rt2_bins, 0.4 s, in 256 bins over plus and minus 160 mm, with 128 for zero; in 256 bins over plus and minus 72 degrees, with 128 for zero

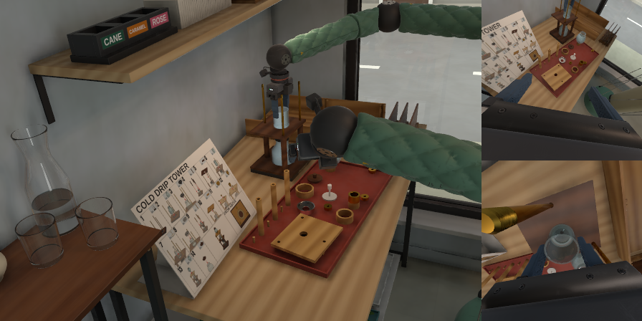R 939 -200 234, 1 0 -100, -42 -91 0, 60. L 760 486 431, 17 -75 -64, -97 -22 0, 110. Camera 710 1385 927, 21 -85 -49, -98 -20 -9

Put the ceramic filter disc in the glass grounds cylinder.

0 128 128 134 128 128 128 81 128 128 128 128 128 128 0
